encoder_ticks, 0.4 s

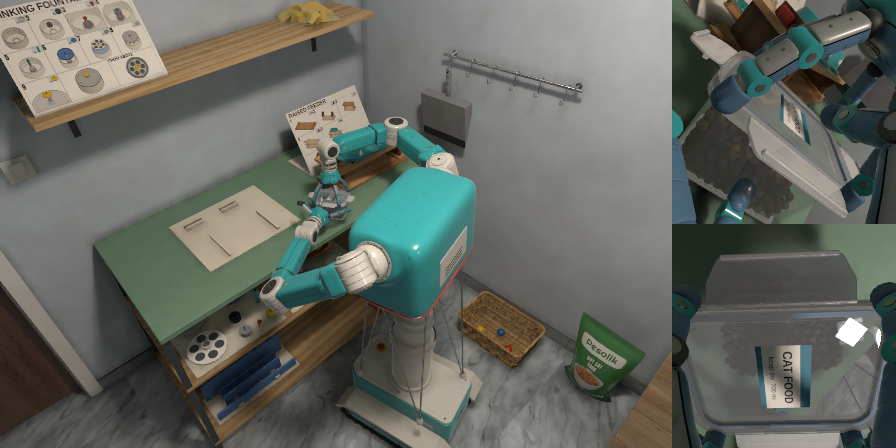R joints 83 52 -67 100 -87 89 94, 473 -171 88, -1 6 -100, -88 48 4, 126, tips 0 -73 122, 75 0 121, 0 72 123, -74 0 122. L joints 54 26 -63 97 -123 10 0, 461 -124 80, 27 -96 -10, 4 -9 100, 64, tips 0 40 120, 94 0 110, 0 -38 120, -95 0 109. Torso joints 351. Base. Camera -463 985 1167, 48 -60 -64, -82 -57 -7
2990,2637,1285,3187,1062,3066,3114,126,0,-73,122,75,0,121,0,72,123,-74,0,122,2660,2340,1335,3156,645,2157,2042,64,0,40,120,94,0,110,0,-38,120,-95,0,109,351,0,0,2048

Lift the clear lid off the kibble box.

2981,2647,1300,3186,1080,3054,3102,117,1,-49,127,33,-2,127,5,39,128,-39,-2,128,2662,2337,1334,3152,645,2155,2042,67,0,39,119,96,0,108,0,-40,121,-97,0,107,351,0,0,2048
